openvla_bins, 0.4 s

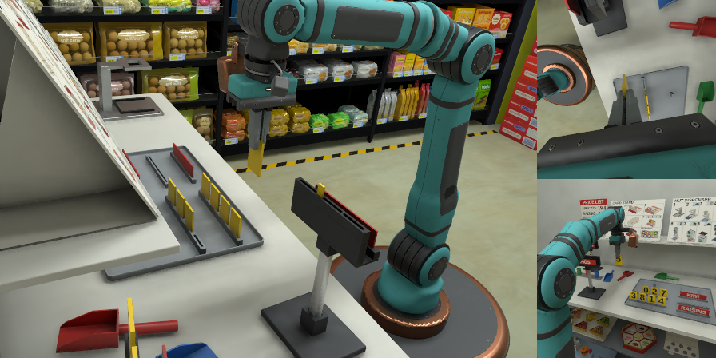R -20 -67 930, -10 87 48, -86 17 -48, 3. Camera 678, 10 -87 -48

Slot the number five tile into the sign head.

180 119 79 129 125 127 0
